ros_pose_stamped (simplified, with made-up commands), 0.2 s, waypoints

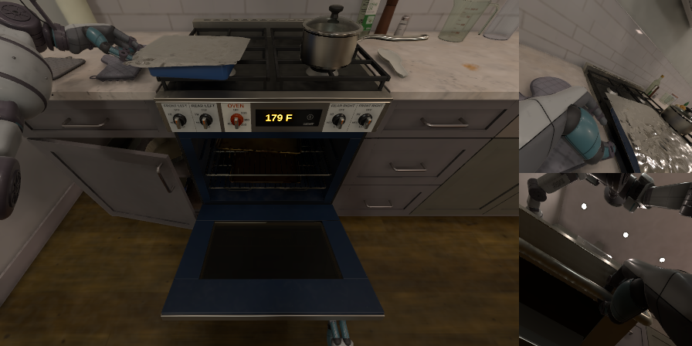R 376 -265 338, 100 1 5, -5 -1 100, 0, tips 23 54 151, 34 67 153, 7 57 150. L 960 387 985, -13 -88 -46, -99 13 3, 23, tips 21 -28 153, 22 -88 155, 9 -54 93. Base. Head 0 49. Camera 259 0 1215, 66 0 -75, 0 -100 0
right_pose: {position: {x: 0.3762, y: -0.2647, z: 0.3383}, orientation: {x: 0.485, y: 0.487, z: 0.518, w: 0.508}}
right_gripper: {position: 0.0000}
right_thumb: {thumb_x: 0.0233, thumb_y: 0.0539, thumb_z: 0.1510}
right_index: {index_x: 0.0339, index_y: 0.0665, index_z: 0.1534}
right_middle: {middle_x: 0.0070, middle_y: 0.0573, middle_z: 0.1501}
left_pose: {position: {x: 0.9598, y: 0.3874, z: 0.9847}, orientation: {x: 0.568, y: -0.640, z: 0.331, w: 0.398}}
left_gripper: {position: 0.0228}
left_thumb: {thumb_x: 0.0211, thumb_y: -0.0279, thumb_z: 0.1526}
left_index: {index_x: 0.0225, index_y: -0.0883, index_z: 0.1545}
left_middle: {middle_x: 0.0089, middle_y: -0.0540, middle_z: 0.0927}
base: {forward: 0.0000, left: 0.0000, turn_left: 0.000}
head: {pan: 0.000, tilt: 0.849}

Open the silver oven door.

right_pose: {position: {x: 0.3763, y: -0.2647, z: 0.3384}, orientation: {x: 0.487, y: 0.489, z: 0.515, w: 0.508}}
right_thumb: {thumb_x: 0.0254, thumb_y: 0.0807, thumb_z: 0.1382}
right_index: {index_x: 0.0308, index_y: 0.0534, index_z: 0.1482}
right_middle: {middle_x: 0.0069, middle_y: 0.0507, middle_z: 0.1457}
left_pose: {position: {x: 0.9597, y: 0.3875, z: 0.9847}, orientation: {x: 0.568, y: -0.640, z: 0.331, w: 0.398}}
left_gripper: {position: 0.0231}
left_thumb: {thumb_x: 0.0212, thumb_y: -0.0277, thumb_z: 0.1527}
left_index: {index_x: 0.0224, index_y: -0.0881, index_z: 0.1545}
left_middle: {middle_x: 0.0089, middle_y: -0.0540, middle_z: 0.0928}
base: {forward: -0.0001, left: 0.0000, turn_left: 0.000}
